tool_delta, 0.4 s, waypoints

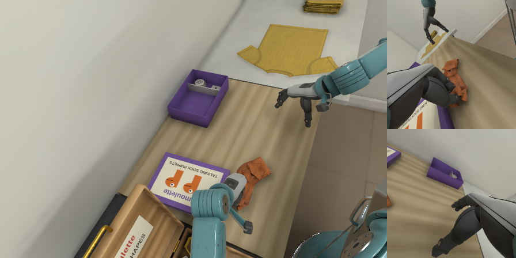R 218 676 551, -11 99 -8, -60 0 80, 96, tips 15 -12 123, 21 105 124, 4 106 125. L 13 731 302, 1 100 2, -43 2 -90, 3, tips 16 -33 125, 21 -51 126, 4 -50 126. Base. Camera 1544, -12 78 61, 99 16 0

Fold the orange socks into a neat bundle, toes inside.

R500500500500500500499t500500500i500500500m500500500 L507460455489499518497t503464483i497523488m501513493 B500500500
